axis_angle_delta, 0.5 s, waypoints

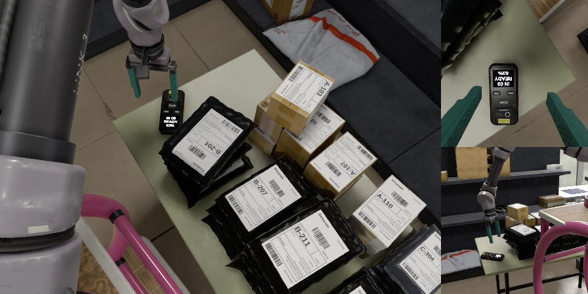R 610 308 151, -10 -9 -99, -67 74 0, 80. Camera 380 -171 901, 31 32 -90, 76 -65 2

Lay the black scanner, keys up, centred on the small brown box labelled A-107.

position: 2.4 -0.8 -6.7; rotation: -0.07 0.16 0.99 5.6
